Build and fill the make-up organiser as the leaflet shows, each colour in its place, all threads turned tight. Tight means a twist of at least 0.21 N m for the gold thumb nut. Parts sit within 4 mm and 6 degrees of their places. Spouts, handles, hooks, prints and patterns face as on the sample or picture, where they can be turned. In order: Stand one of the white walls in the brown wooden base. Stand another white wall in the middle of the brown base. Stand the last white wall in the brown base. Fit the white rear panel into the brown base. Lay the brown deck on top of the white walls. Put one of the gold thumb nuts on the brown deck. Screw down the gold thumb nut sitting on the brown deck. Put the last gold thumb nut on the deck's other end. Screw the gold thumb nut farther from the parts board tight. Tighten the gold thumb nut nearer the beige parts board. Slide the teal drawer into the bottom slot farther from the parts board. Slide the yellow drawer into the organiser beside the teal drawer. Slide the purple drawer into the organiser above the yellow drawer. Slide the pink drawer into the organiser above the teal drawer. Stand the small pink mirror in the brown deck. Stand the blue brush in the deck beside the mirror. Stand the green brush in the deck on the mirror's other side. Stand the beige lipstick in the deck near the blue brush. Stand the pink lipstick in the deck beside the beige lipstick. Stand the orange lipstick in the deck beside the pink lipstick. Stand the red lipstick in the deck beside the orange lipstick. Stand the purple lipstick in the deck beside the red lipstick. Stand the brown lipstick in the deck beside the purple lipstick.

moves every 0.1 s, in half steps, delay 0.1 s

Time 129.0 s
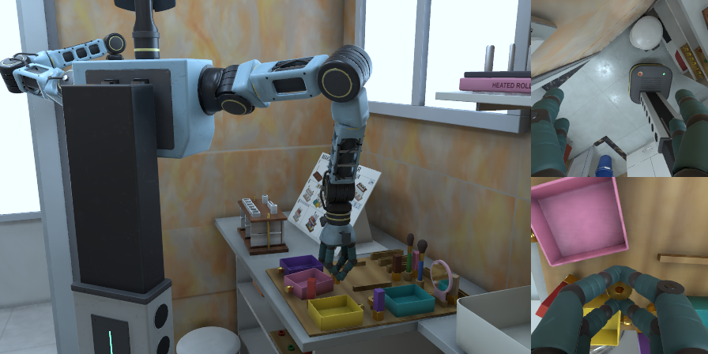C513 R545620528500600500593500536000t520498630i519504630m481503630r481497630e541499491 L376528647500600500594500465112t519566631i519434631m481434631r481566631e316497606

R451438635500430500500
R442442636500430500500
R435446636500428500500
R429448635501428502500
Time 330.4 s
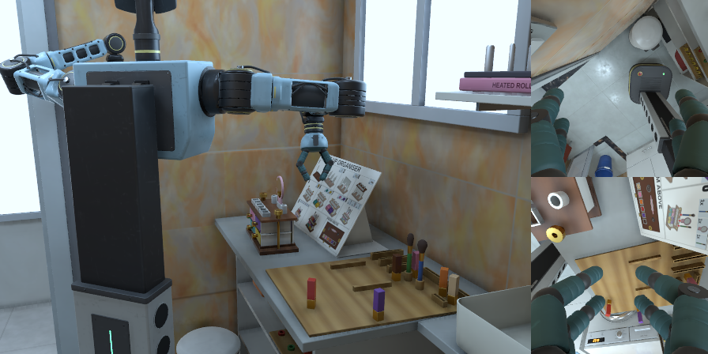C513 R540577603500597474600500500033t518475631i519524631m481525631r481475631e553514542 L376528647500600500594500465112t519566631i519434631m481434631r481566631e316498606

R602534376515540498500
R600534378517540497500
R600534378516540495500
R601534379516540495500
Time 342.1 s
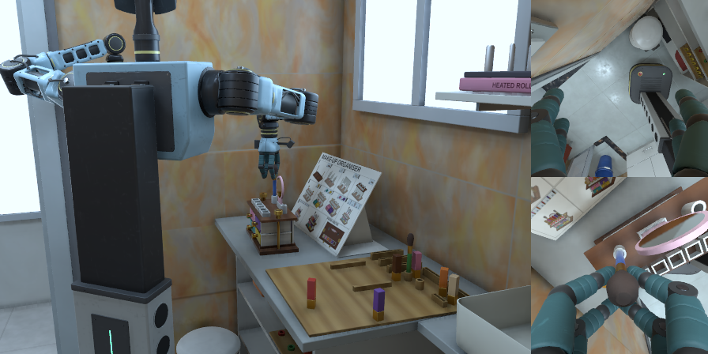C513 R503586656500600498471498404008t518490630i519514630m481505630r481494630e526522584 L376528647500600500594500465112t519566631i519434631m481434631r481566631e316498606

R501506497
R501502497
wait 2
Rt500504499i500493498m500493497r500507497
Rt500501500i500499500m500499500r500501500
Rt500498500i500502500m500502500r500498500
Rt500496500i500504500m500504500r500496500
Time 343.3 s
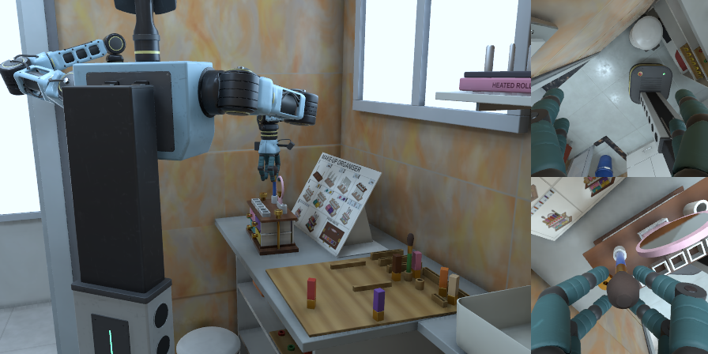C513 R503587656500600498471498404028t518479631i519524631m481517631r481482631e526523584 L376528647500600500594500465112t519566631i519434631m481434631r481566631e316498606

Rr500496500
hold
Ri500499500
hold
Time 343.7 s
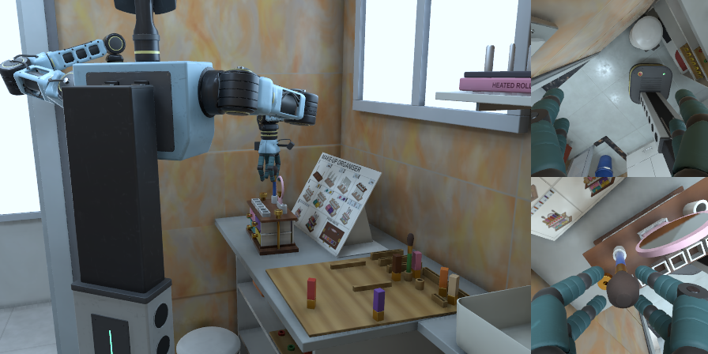C513 R503587656500600498470498404032t518476631i519524631m481523631r481477631e526523584 L376528647500600500594500465112t519566631i519434631m481434631r481566631e316498606

R501494497
R501482497
R501466497
R501446497
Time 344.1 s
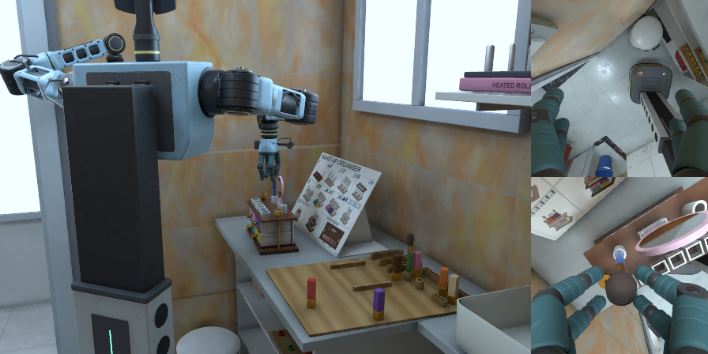C513 R503586656500600498471498404031t518476631i519524631m481523631r481477631e526523584 L376528647500600500594500465112t519566631i519434631m481434631r481566631e316498606

R502434496
R506432494
R515442486
R535456469
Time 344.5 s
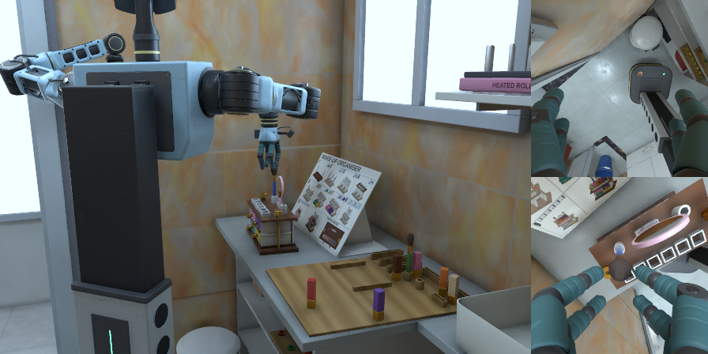C513 R503575656500600498471498404031t518476631i519524631m481523631r481477631e527518584 L376528647500600500594500465112t519566631i519434631m481434631r481566631e316498606

R558466446
R584476423
R603486404498504501500
R611500392498512501500
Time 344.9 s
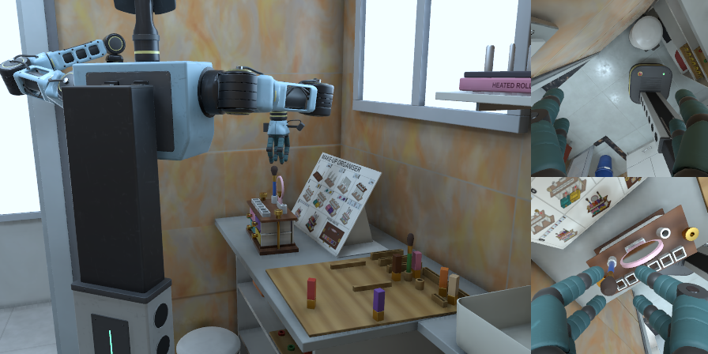C513 R513570647500600499470499404031t518476631i519524631m481523631r481477631e536516576 L376529647500600500594500465112t519566631i519434631m481434631r481566631e316498606

R613510386498522501500
R609520384500528500500
R605526382500532500500
R602532381500534500500
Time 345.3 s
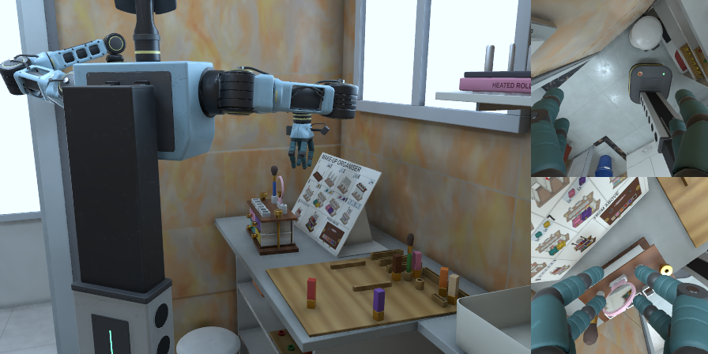C513 R532572628499600499459499409031t518476631i519524631m481523631r481477631e548516557 L376528647500600500594500465112t519566631i519434631m481434631r481566631e316498606

R602536381500536500500
R600538382500536500500
R600538382499536498500
R599540383499536498500
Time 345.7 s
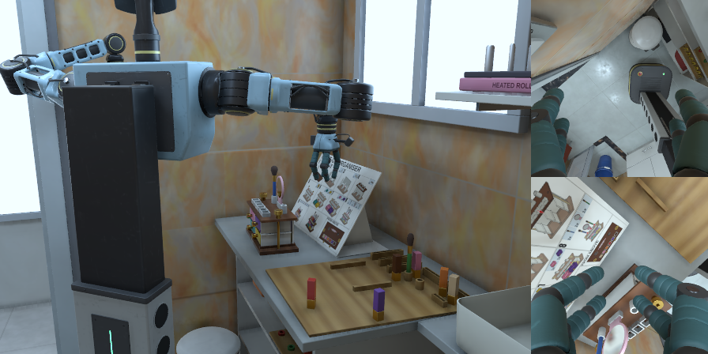C513 R549578608499600500441499419031t518476631i519524631m481523631r481477631e553515534 L376528647500600500594500465112t519566631i519434631m481434631r481566631e316498606

R600540385499534498500
R600542385499532498500
R601542386499528498500
R600542385
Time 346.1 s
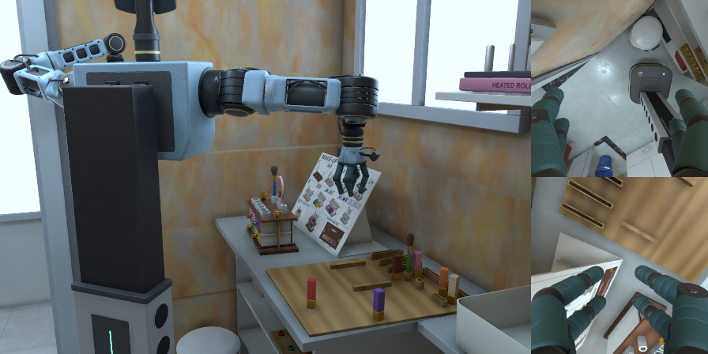C513 R566585589499600500426500433031t518476631i519524631m481523631r481477631e553513517 L376528647500600500594500465112t519566631i519434631m481434631r481566631e316498606

R598542386
R598544386
R595544392
R586542401
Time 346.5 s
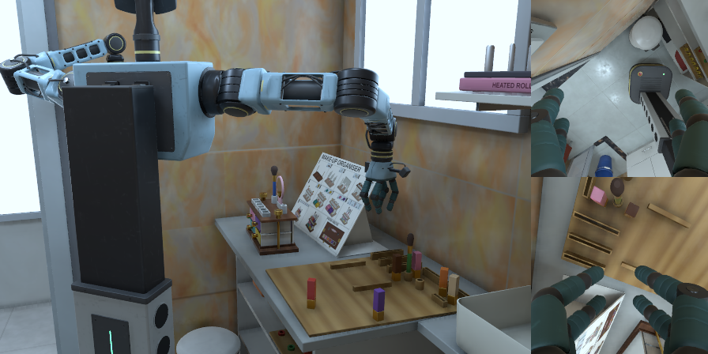C513 R583593570499600500422499437031t518476631i519524631m481523631r481477631e550509508 L376528647500600500594500465112t519566631i519434631m481434631r481566631e316498606

R571538417
R550530440
R530520465
R513510483
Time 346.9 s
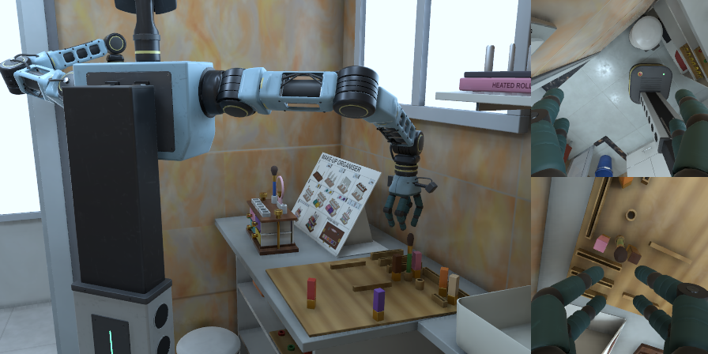C513 R595599556499600500423499437031t518476631i519524631m481523631r481477631e549509506 L377528647500600500594500465112t519566631i519434631m481434631r481566631e316498606

hold
hold
hold
R494518499t500499500i500501500m500501500r500499500
R492536498501502497500
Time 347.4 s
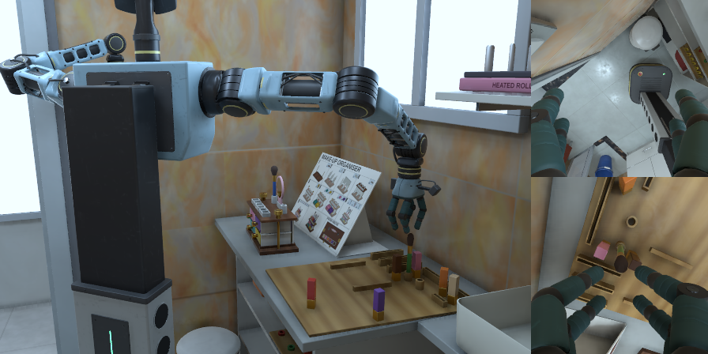C513 R596600555500600500423500437031t518476631i519524631m481523631r481476631e549509506 L376528647500600500594500465112t519566631i519434631m481434631r481566631e316498606

R492550498
R496550498m500501500
R499548498
R500542500
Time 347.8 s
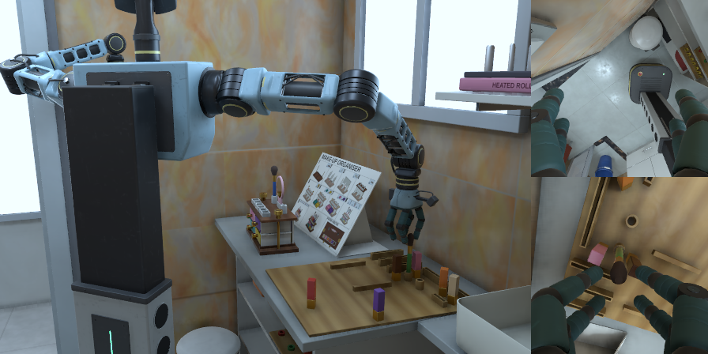C513 R595608555501600500422500437033t518476631i519524631m481524631r481476631e550511508 L376528647500600500594500465112t519566631i519434631m481434631r481566631e316498606

R499532498
R497522499
hold
hold
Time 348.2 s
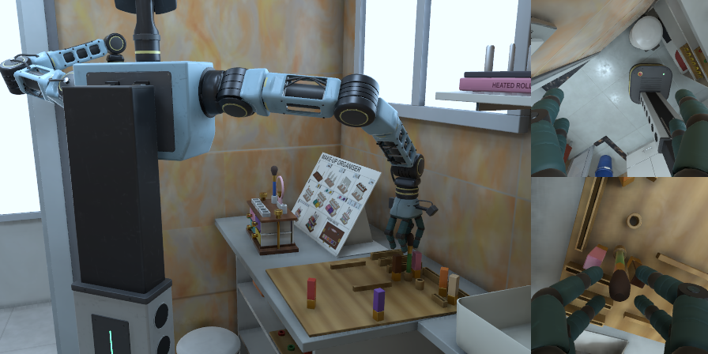C513 R595614555501600500422500437033t518475631i519525631m481524631r481476631e551514511 L377528647500600500594500465112t519566631i519434631m481434631r481566631e316498606

hold
hold
Rt500504500i500495500m500495500r500505500
hold
Rt500504500
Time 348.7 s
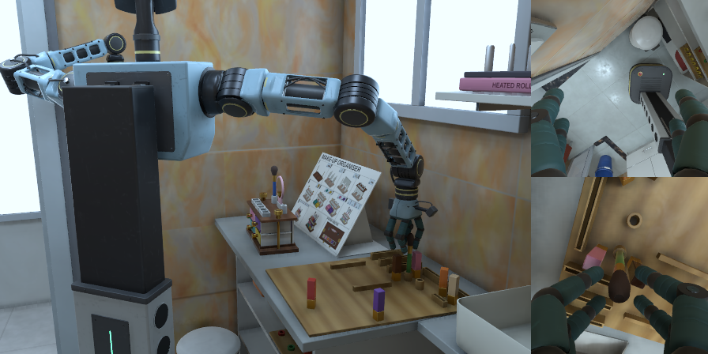C513 R595614555501600500422501437029t518477631i519523631m481523631r481478631e551514512 L376528647500600500594500465112t519566631i519434631m481434631r481566631e316498606

Rt500504500i500495500m500495500r500505500
Rt500504500i500496500m500495500r500505500
Rt500504500i500496500
Rt500504500i500496500m500495500r500505500
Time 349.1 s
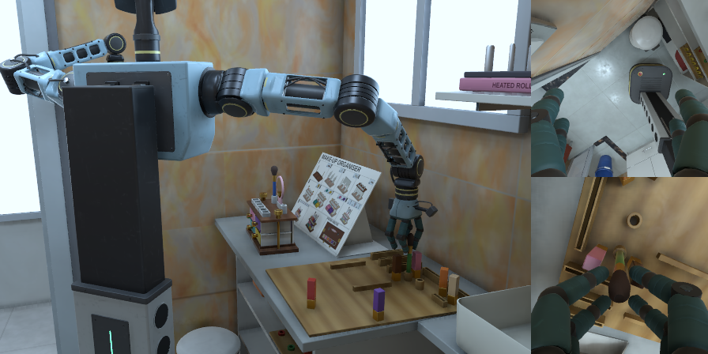C513 R595614555501600500422501437019t518482631i519517631m481517631r481483631e551514512 L376528647500600500594500465112t519566631i519434631m481434631r481566631e316498606

Rt500504500i500496500m500495500r500505500
Rt500504500i500496500r500505500
Rt500504500i500496500m500495500r500505500
Rt500499500i500501500m500495500r500505500
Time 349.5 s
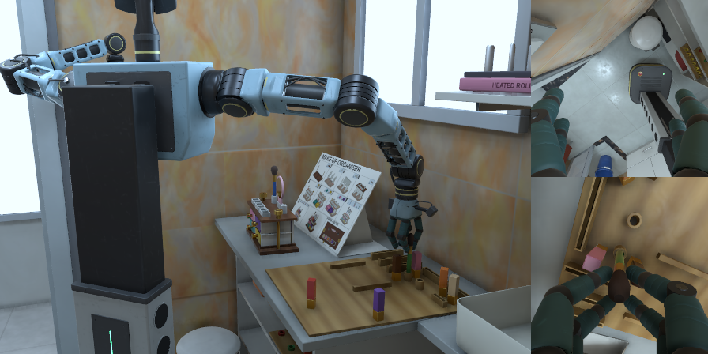C513 R595614555501600500422501437011t518486631i519514631m481512631r481488631e551514512 L376528647500600500594500465112t519566631i519434631m481434631r481566631e316498606

Rt500499500r500505500
Rm500495500r500505500
Ri500499500m500497500r500502500
Rt500504499i500493498m500495498r500504498
Rt500505500i500495500m500497500r500503500
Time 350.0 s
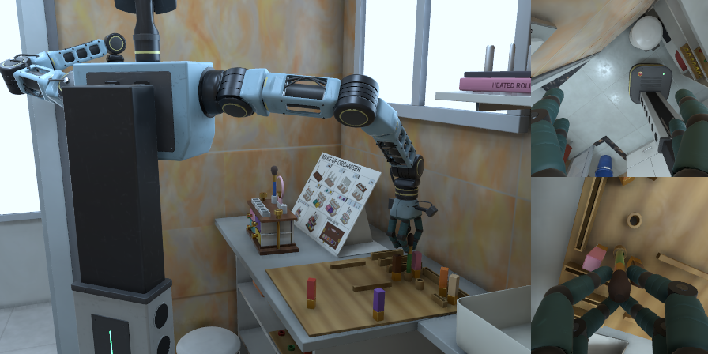C513 R595614555501600500422501437013t518486631i519515631m481507631r481493631e551514512 L376528647500600500594500465112t519566631i519434631m481434631r481566631e316498606

Rt500501500i500499500m500498500r500502500
Rt500503499i500495498m500494498r500506498
Rt500505497i500489495m500489494r500511494
R499500498t500508496i500487494m500486493r500514493
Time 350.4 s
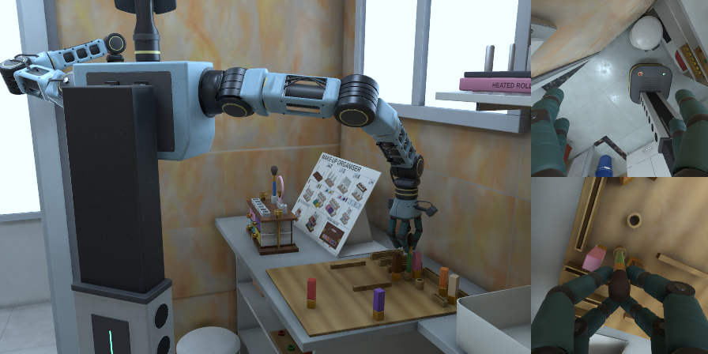C513 R595614555501600500422501437010t518487631i519513631m481507632r481494632e551514512 L376528647500600500594500465112t519566631i519434631m481434631r481566631e316498606

hold
Rt500508497i500487495
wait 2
R499486498
R497470499
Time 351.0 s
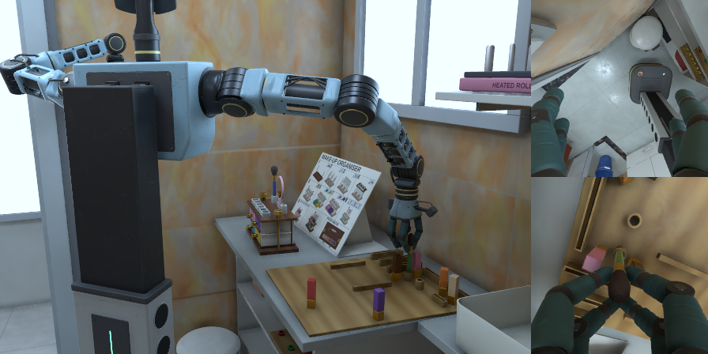C513 R595614555501600500422501437008t518488630i519512631m481506631r481495631e551514512 L376528647500600500594500465112t519566631i519434631m481434631r481566631e316498606

R497442499
R494420502500498500500
R477400512500494500500
R459392526500486500500
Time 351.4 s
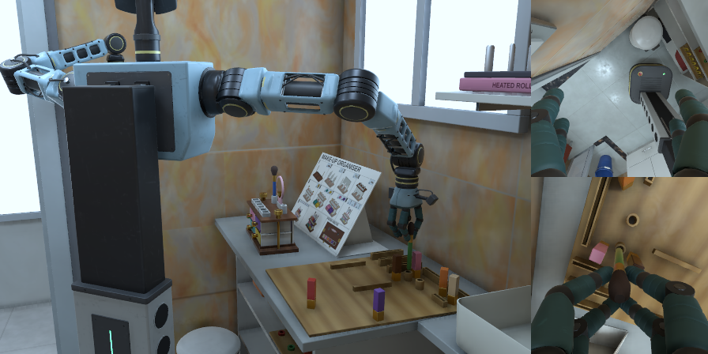C513 R595605556501600500422501437008t518488630i519512631m481506631r481495631e550511508 L377528647500600500594500465112t519566631i519434631m481434631r481566631e316498606

R433396547500470500500
R411408566501452502500
R394424579501438502500
R385438587499432503500
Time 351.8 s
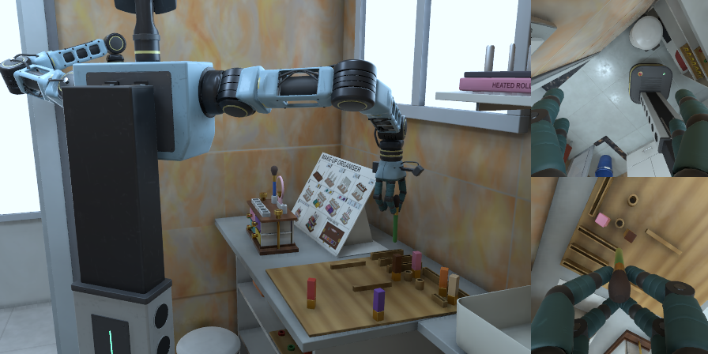C513 R584588564502600500436501423008t518488630i519512631m481506631r481495631e548505502 L376528647500600500594500465112t519566631i519434631m481434631r481566631e316498606

R379450589499432503500
R375458591499430503500
R372466590499430503500
R371470591501430502500
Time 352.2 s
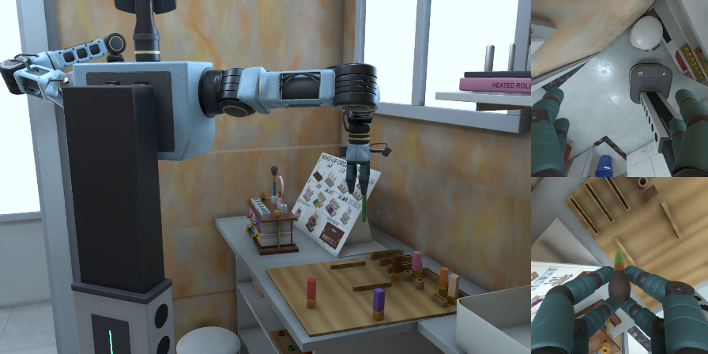C513 R564579579501600500471500404008t518488630i519512631m481506631r481495631e549506505 L376528647500600500594500465112t519566631i519434631m481434631r481566631e316498606

R371474591501432502500
R371476591501432502500
R371478591499432503500e515536609
R370480590499432503500e505538620
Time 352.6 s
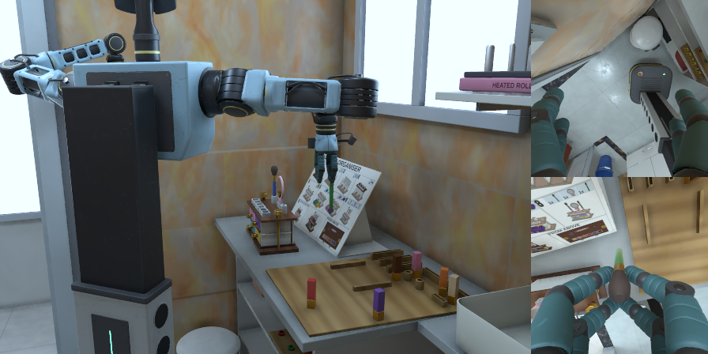C513 R542575595500600500511500401008t518488630i519512631m481506631r481495631e553513517 L376528647500600500594500465112t519566631i519434631m481434631r481566631e316498606

R372482590500432500500e496532628
R376488588501434502500
R390502577501440502500
R409514562501450502500
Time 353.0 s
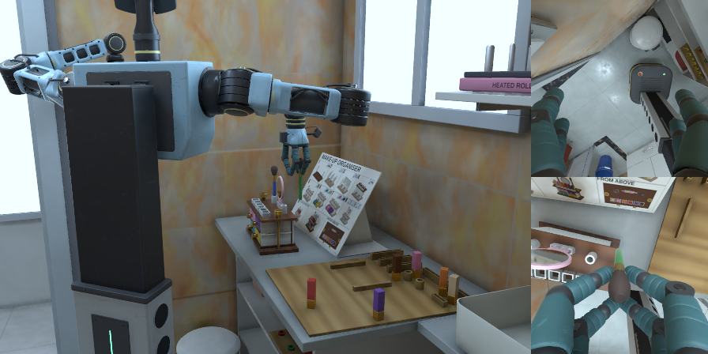C513 R521572611500600499549499413008t518488630i519512631m481506631r481495631e553519539 L376528647500600500594500465112t519566631i519434631m481434631r481566631e316498606

R439526541501464502500
R466528521501476502500
R485522507501486502500
hold
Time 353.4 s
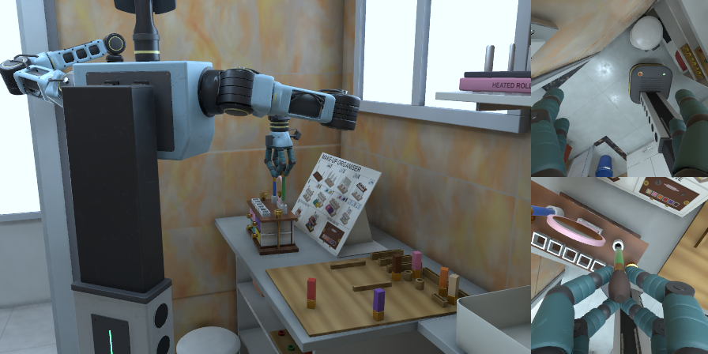C513 R511576619500600499566500425008t518488630i519512631m481506631r481495631e549523552 L376529647500600500594500465112t519566631i519434631m481434631r481566631e316498606

hold
R501500497502500499500
hold
hold
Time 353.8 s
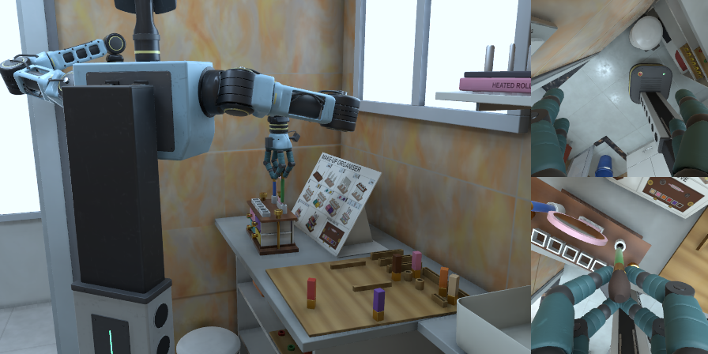C513 R510577619499600499568500426008t518488630i519512631m481506631r481495631e549523553 L376528647500600500594500465112t519566631i519434631m481434631r481566631e316498606

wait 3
R503498498
R505498497
hold
hold
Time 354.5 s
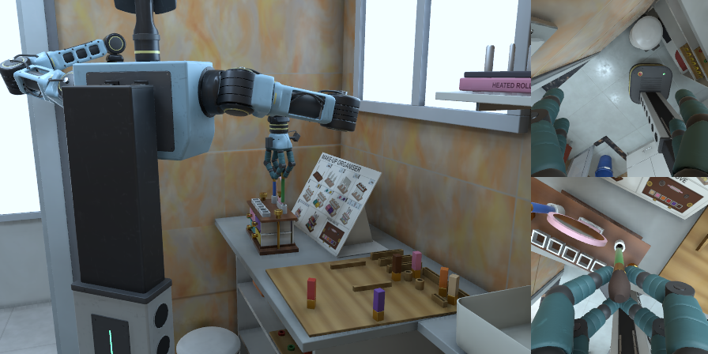C513 R511577619500600500568500426008t518488630i519512631m481506631r481495631e549523552 L376528647500600500594500465112t519566631i519434631m481434631r481566631e316498606

hold
hold
R499502498501500497500
R500506500
R500510500501500497500
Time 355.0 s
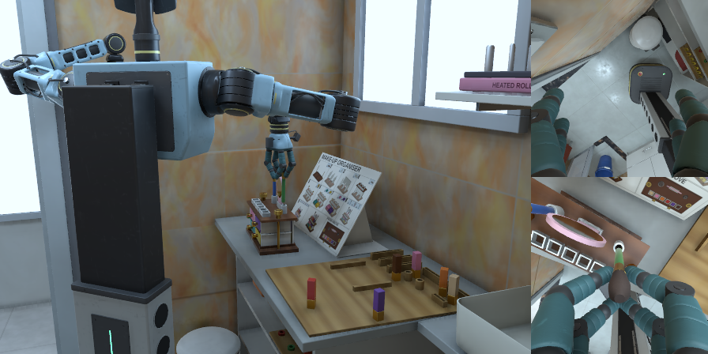C513 R511578619500600500568500426008t518488630i519512631m481506631r481495631e549523552 L376528647500600500594500465112t519566631i519434631m481434631r481566631e316498606

R500512500
R501512497
R500512496
R500512496
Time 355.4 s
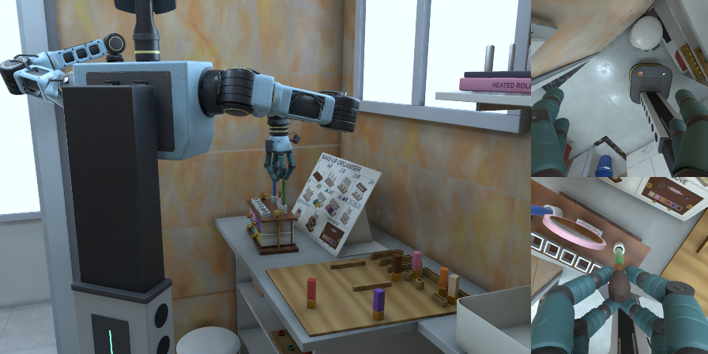C513 R511580619501600500568499426008t518488630i519512631m481506631r481495631e548524553 L376528647500600500594500465112t519566631i519434631m481434631r481566631e316498606

R501514497
R499514498
R499514498
R499512498
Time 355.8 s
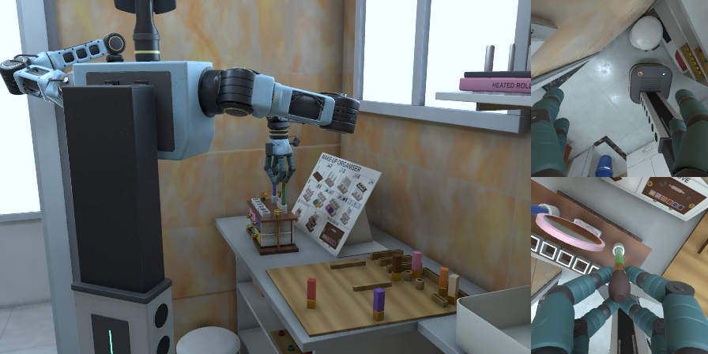C513 R511582619501600500568499426008t518488630i519512631m481506631r481495631e548525552 L376528647500600500594500465112t519566631i519434631m481434631r481566631e316498606

R501512497
R501512497
R501512497
R501514497
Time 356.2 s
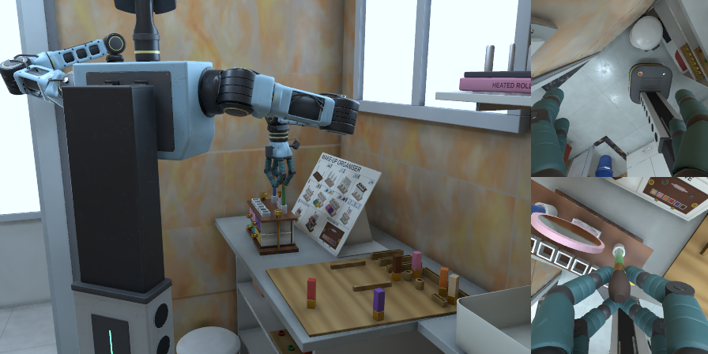C513 R511584619501600500568499426008t518488630i519512631m481506631r481495631e548526552 L376528647500600500594500465112t519566631i519434631m481434631r481566631e316498606

R501514497
R501514497
R501512497
hold
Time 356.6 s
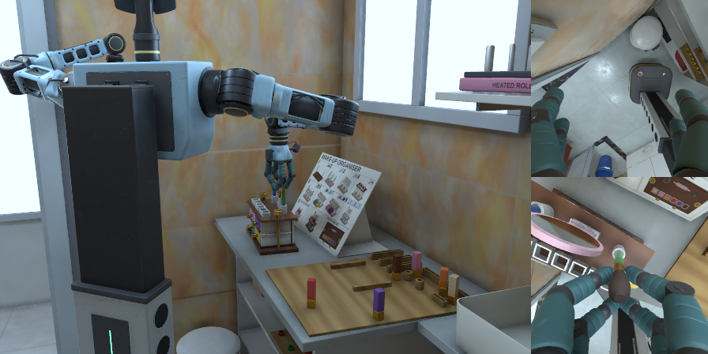C513 R511587619501600500568499426008t518488630i519512631m481506631r481495631e548526552 L376528647500600500594500465112t519566631i519434631m481434631r481566631e316498606

hold
R501498497
hold
hold
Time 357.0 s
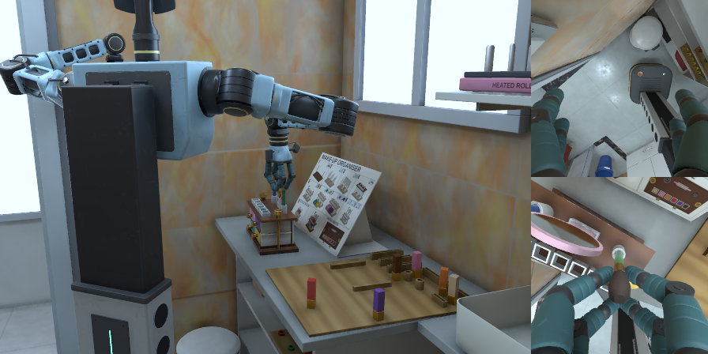C513 R511587619501600500568499426008t518488630i519512631m481506631r481495631e548527552 L376528647500600500594500465112t519566631i519434631m481434631r481566631e316498606

R501500497
hold
hold
Rt500504499i500492497m500492497r500508497
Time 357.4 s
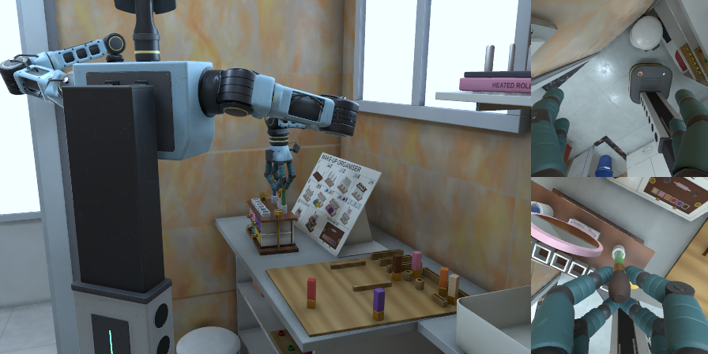C513 R511587619501600500568499426008t518488630i519512631m481506631r481495631e548527552 L376528647500600500594500465112t519566631i519434631m481434631r481566631e316498606

Rt500501500i500499500m500499500r500501500
Rt500498500i500502500m500502500r500498500
Rt500496500i500504500m500504500r500496500
Rt500492500i500508500m500511500r500489500
Rt500488500i500511500m500515500r500484500
Rt500493500i500507500
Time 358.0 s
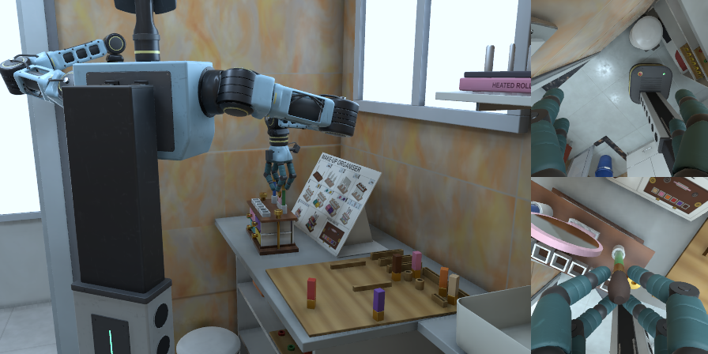C513 R511587619501600500568499426020t518481631i519518631m481513632r481488632e548527552 L376528647500600500594500465112t519566631i519434631m481434631r481566631e316498606

Ri500504500
hold
hold
hold
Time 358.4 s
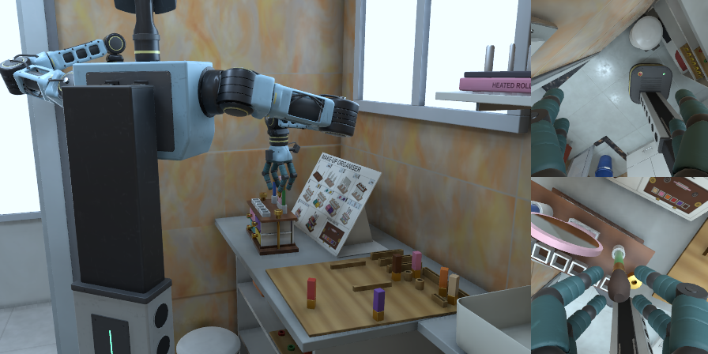C513 R511587619501600500568499426031t518476631i519523631m481523632r481477632e548527552 L376528647500600500594500465112t519566631i519434631m481434631r481566631e316498606

hold
R499494498
R499482498
R499462498
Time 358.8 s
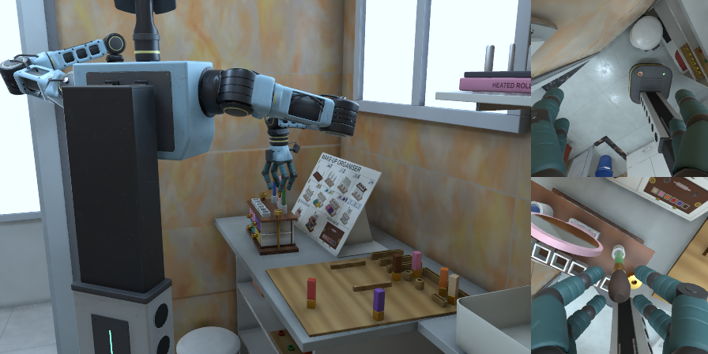C513 R511587619501600500568499426031t518476631i519523631m481523632r481476632e548527552 L376528647500600500594500465112t519566631i519434631m481434631r481566631e316498606

R501442497
R503428493
R510428486
R527438471
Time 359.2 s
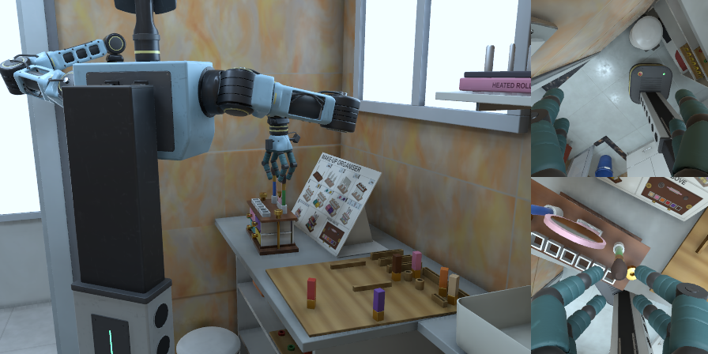C513 R511577619501600500568499426031t518476631i519523631m481523632r481476632e549524552 L376528647500600500594500465112t519566631i519434631m481434631r481566631e316498606

R551458446
R574480422
R596500401
R608516389500498500500
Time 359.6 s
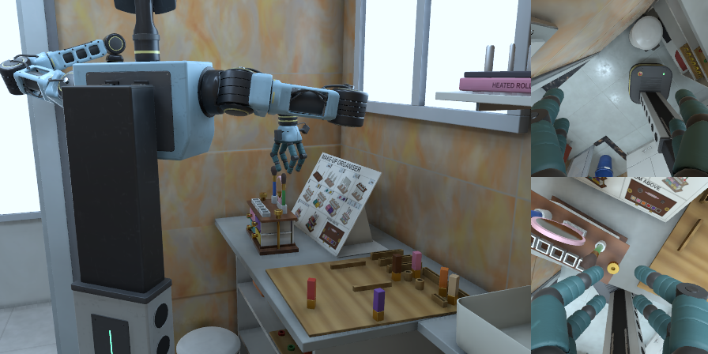C513 R520571610501600500568500426031t518476631i519523631m481523632r481476632e552520543 L376529647500600500594500465112t519566631i519434631m481434631r481566631e316498606

R612528384
R612534384
R612538384
R612538384497498499500
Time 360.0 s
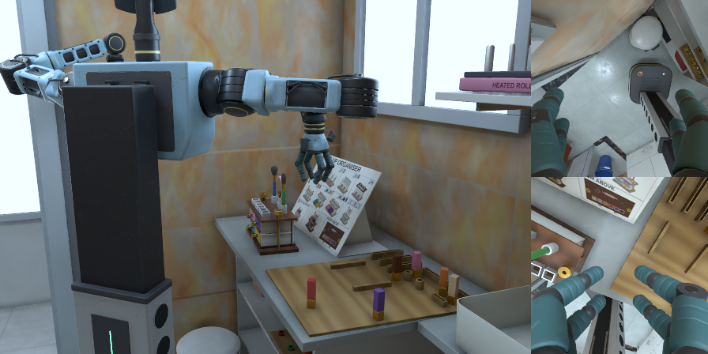C513 R539575590501600501568500427031t518476631i519523631m481523632r481476632e553512518 L376528647500600500594500465112t519566631i519434631m481434631r481566631e316498606

R609540384
R608544382e464462421
R606546383500498500500
R606550383
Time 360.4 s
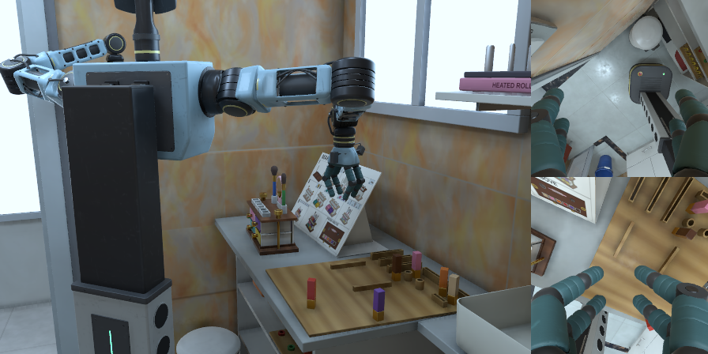C513 R558583571500600500569500428031t518476631i519523631m481523632r481476632e547504501 L376528647500600500594500465112t519566631i519434631m481434631r481566631e316498606

R604552384
R604554384499498498500
R605556386
R606558388
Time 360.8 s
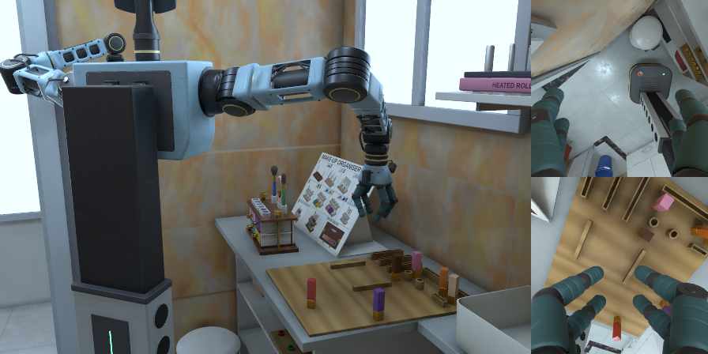C513 R575592551500600500570501428031t518476631i519523631m481523632r481476632e542500493 L376528647500600500594500465112t519566631i519434631m481434631r481566631e316498606

R606558390501498497500
R606558390e515532516
R604560392
R602560395499498498500
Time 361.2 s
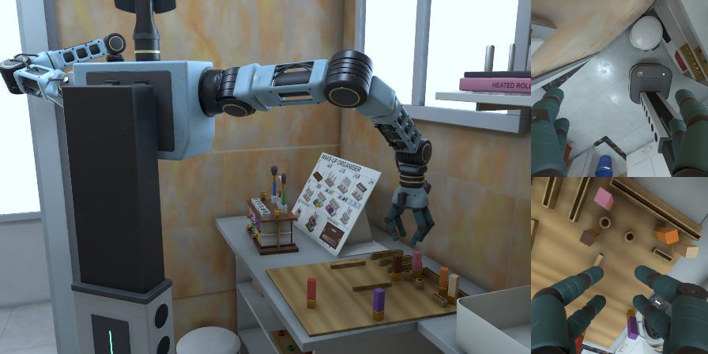C513 R594602532500600501570501429031t518476631i519523631m481523632r481476632e543502495 L376528647500600500594500465112t519566631i519434631m481434631r481566631e316498606

R593558403
R578550422
R557538448
R536526470
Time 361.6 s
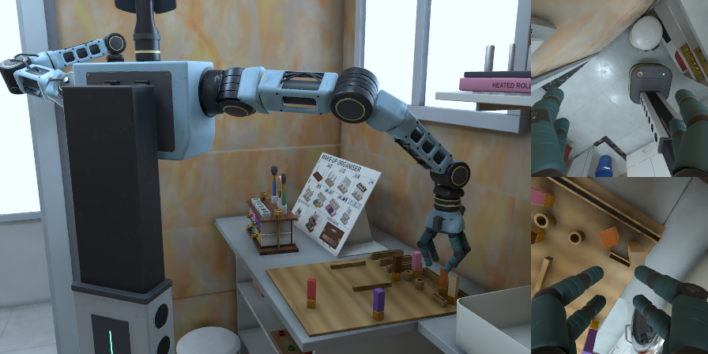C513 R609612516499600501571501429031t518476631i519523631m481523632r481476632e548510503 L377528647500600500594500465112t519566631i519434631m481434631r481566631e316498606

R516514488
hold
hold
hold
